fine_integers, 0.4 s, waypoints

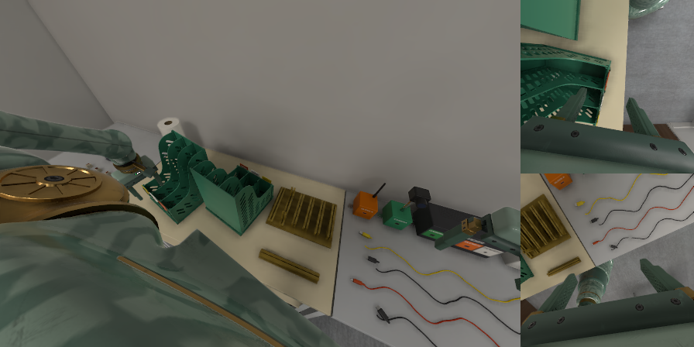R 407 -234 386, 0 0 -100, 0 -100 0, 110. L 158 596 230, 1 1 -100, -100 3 -1, 70. Base. Head 36 48. Camera 87 47 740, 54 39 -74, 59 -81 0
40675,-23386,38622,31414,4,-16,11000,15833,59619,23032,-21819,22473,26,7001,0,0,0,6285,8378

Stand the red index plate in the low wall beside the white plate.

done
